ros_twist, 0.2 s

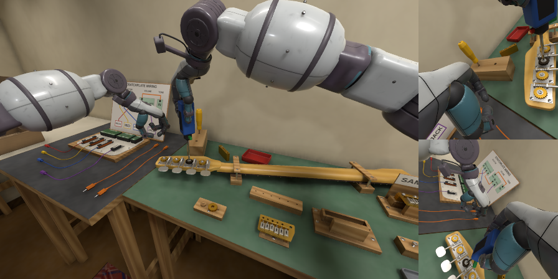R 777 70 245, 0 0 -100, 91 42 0, 36, tips 22 29 153, 29 85 154, 5 87 154. L 904 219 109, 0 0 -100, -56 83 0, 2, tips 24 -42 133, 27 -74 135, 9 -54 93. Base. Head -1 26. Camera 272 -1 401, 90 -1 -44, -1 -100 0

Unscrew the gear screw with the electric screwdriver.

right_twist: {linear: {x: -0.001, y: 0.000, z: -0.016}, angular: {x: 0.00, y: 0.00, z: 0.00}}
right_gripper: {position: 0.021}
right_thumb: {thumb_x: 0.000, thumb_y: 0.000, thumb_z: 0.000}
right_index: {index_x: 0.000, index_y: 0.000, index_z: 0.000}
right_middle: {middle_x: 0.000, middle_y: 0.000, middle_z: 0.000}
left_twist: {linear: {x: 0.000, y: 0.000, z: 0.000}, angular: {x: 0.00, y: 0.00, z: 0.00}}
left_gripper: {position: 0.002}
left_thumb: {thumb_x: 0.000, thumb_y: 0.000, thumb_z: 0.000}
left_index: {index_x: 0.000, index_y: 0.000, index_z: 0.000}
left_middle: {middle_x: 0.000, middle_y: 0.000, middle_z: 0.000}
cmd_vel: {linear: {x: 0.000, y: 0.000}, angular: {z: 0.00}}
head: {pan: 0.00, tilt: 0.00}
